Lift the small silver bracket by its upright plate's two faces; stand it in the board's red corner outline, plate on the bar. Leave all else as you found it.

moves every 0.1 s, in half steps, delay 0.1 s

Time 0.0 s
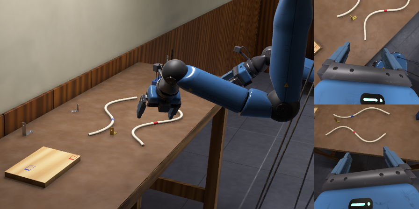C520 R566653723422562511510495599094e678620671 L506653645479580556597508524094e596622601

hold
B502500499
B506500498
B512500496
B518499494
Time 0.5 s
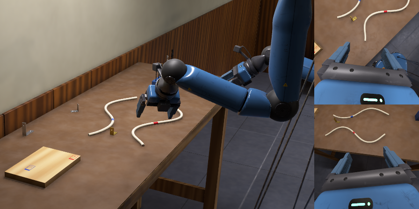C520 R565653724422562511511495599094e676620673 L505653647479580556597509524094e594622603

B524499491
B528499490
B532499489
B535499487
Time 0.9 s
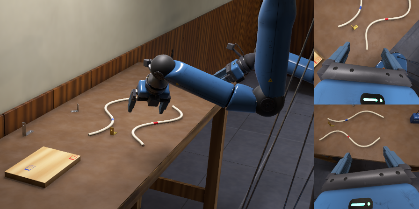C520 R559653736423562514514495599094e668620680 L496653660481580556597508521094e584622613

B537499486
B538499486
B539498486
B539498486
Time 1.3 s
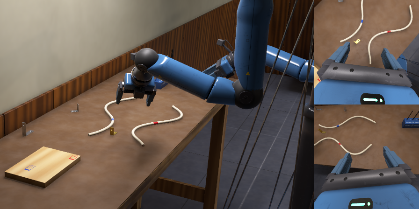C520 R552653748423562517518495598094e660620687 L486653675483580557598508517094e574622623

B537499487
B534499488
B531499489
B527499490
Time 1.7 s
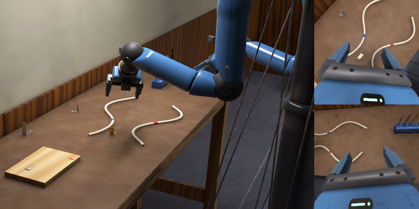C520 R545653763424562520521495598094e651620698 L476654693486581557599508513094e562622637

B522499492
B516500494
B511500496
hold
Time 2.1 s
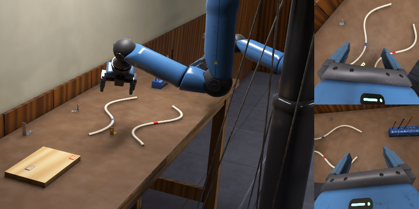C520 R541653772425562521524496597094e645620704 L471654703487581558599508511094e555622646

hold
hold
hold
hold
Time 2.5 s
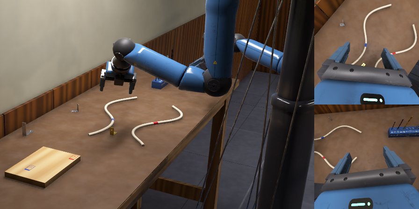C520 R541653772425562522524495597094e644620705 L471653703487580558599508511094e554622647

hold
L482502513495496497460
L463504524489492496460
L445510534485486495460
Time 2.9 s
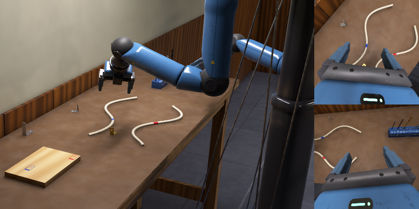C520 R541653772425562521524495597094e644620705 L467654706487583554599507513094e549622648

L433516542483482493500
L429518546483482493460
L429522546486482493464
L429526546489482494500
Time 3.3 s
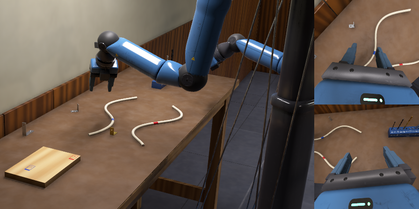C520 R541653772425562522524495597094e644620705 L454658714485589543597504525050e535621654

L432528546493484495500
L442532543496484495500
L451536538497484497500
L465534530500488497500
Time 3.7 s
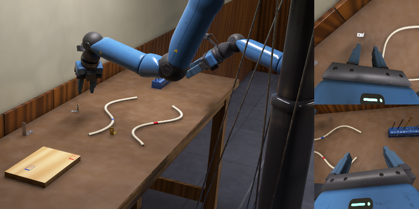C520 R541653772425562521524495597094e644620705 L439665724485592536593501537036e520617664

L479530518500492497500
L491518508
hold
hold
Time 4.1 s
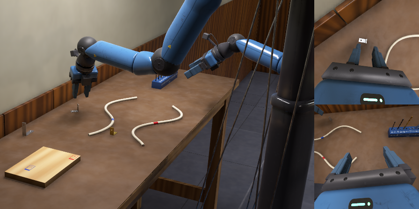C520 R541653772425562521524495597094e644620705 L435670728485592535591500541036e514614668

hold
hold
L495516507
L493534514501498502500
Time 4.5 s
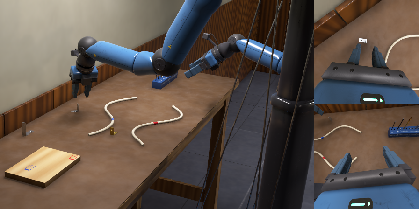C520 R541653772425562521524495597094e644620705 L435671728484592535591500541036e514614668

L492544518
L490550519
L492544518
L495532512
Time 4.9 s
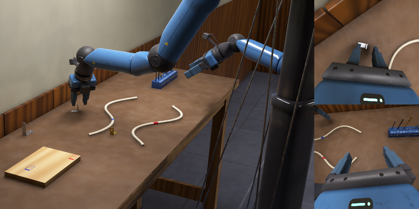C520 R541653772425562521524495597094e644620705 L433681732484592536591500542036e511612671

L497522508
L498514504
L498506501
hold
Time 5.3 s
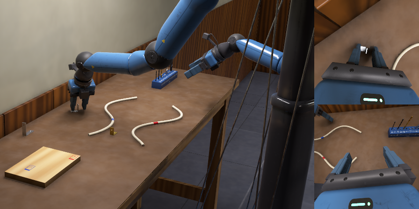C520 R541653772425562521524495597094e644620705 L432686734483592536591500542036e508610673

hold
hold
L500498500500500500464
hold
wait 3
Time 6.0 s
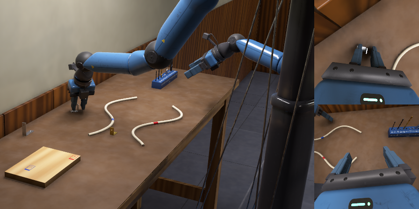C520 R541653772425562521524495597094e644620705 L432686734483592536591500542021e508610673

hold
hold
hold
L502492499
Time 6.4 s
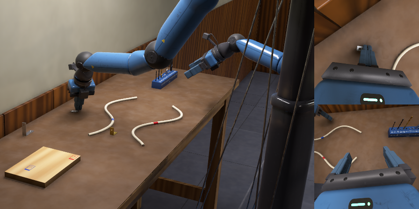C520 R541653772425562521524495597094e644620705 L432686734483592536591500542002e508610673

L502478496
L501464483500510500500
L503450463500528500500
L505448442500544500500
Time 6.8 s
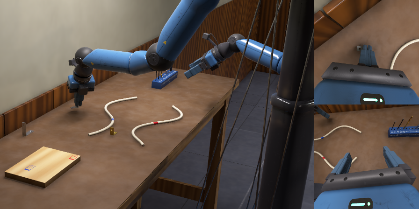C520 R541653772425562521524495597094e644620705 L433680731485592537593501536002e509611671

L507454423499556498500
L508464408500562497500
L507472404500562497500
L507480401500562500500
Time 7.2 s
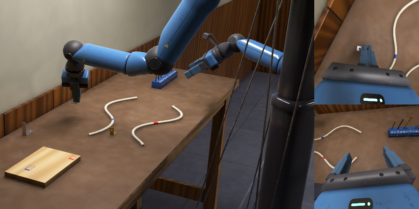C520 R541653772425562521524495597094e644620705 L434669711504592539599500489002e507612662

L507484401500564500500
L507488398499564498500
L507492396499562498500
L507496396499562498500
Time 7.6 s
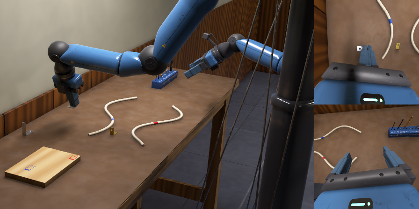C520 R541653772425562521524495597094e644620705 L435667691520592534586501449002e503611658

L506498394497564500500
L506498394497564500500
L506500394499562498500
L503504394500562500500
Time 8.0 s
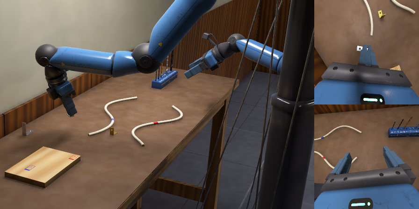C520 R541653772425562521524495597094e644620705 L437666668533592521553500415002e498608652

L503506394500564500500
L502508392497564500500
L502510392497562500500
L501512398498560501500
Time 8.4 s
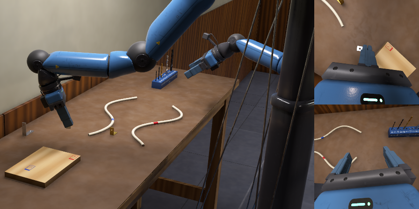C520 R541653772425562521524495597094e644620705 L438668644539592503508500400002e494605647

L501514404498558501500
L500514418499550498500
L499512438499538498500
L498508462498524501500
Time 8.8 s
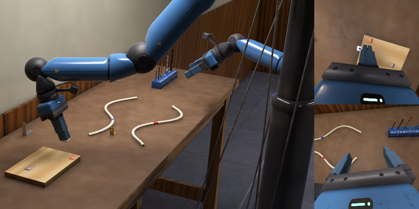C520 R541653772425562521524495597094e644620705 L438671625538592488468501405002e494605642

L500504484
hold
L500500500500502500500
hold
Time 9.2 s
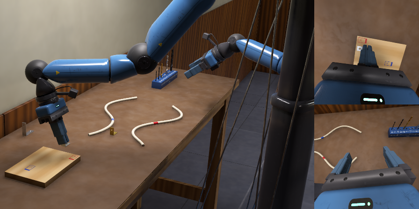C520 R541653772425562521524495597094e644620705 L438672622536592485462500408002e495605642

hold
L512508495
L523518493
L527528492500498500500
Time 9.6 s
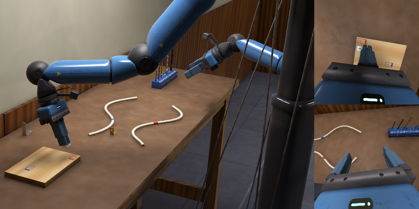C520 R541653772425562521524495597094e644620705 L439673621536592485461500408002e496606641

L525532492
L519530494
L509524498
L503516500
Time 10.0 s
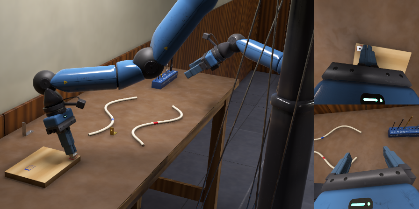C520 R541653772425562521524495597094e644620705 L444680619536592485462500408002e500609641

L500508500
hold
hold
L500504500500500500534
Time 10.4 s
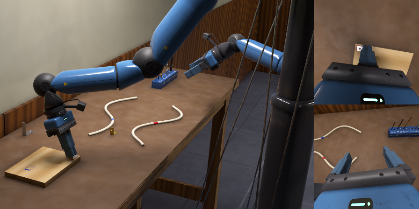C520 R541653772425562521524495597094e644620705 L444681619536592485462500408002e499608641

hold
hold
hold
hold
hold
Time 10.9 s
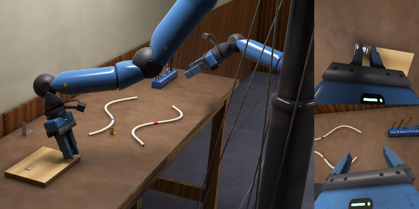C520 R541653772425562521524495597094e644620705 L444682619537592485462500408036e499608641

L498490501
L495476504
L493466504500500506540
L491462502496502517540
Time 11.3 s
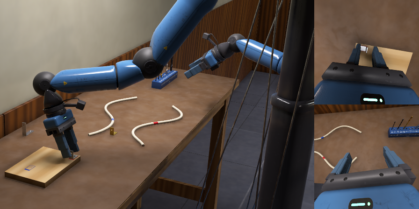C520 R541653772425562521524495597094e644620705 L444679620536592485462500408036e499609641

L493464501493502525540
L494466500491502529540
L496466498492500531540
L499464498492500531531
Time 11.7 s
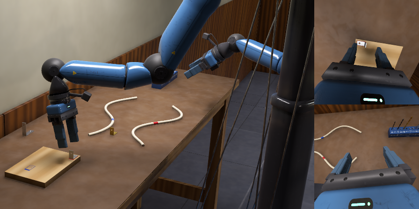C520 R541653772425562521524495597094e644620705 L442671620519596480461489408063e509614643

L500456497491500532500
L506446498491500532500
L511444498494500527500
L514446498496498517500
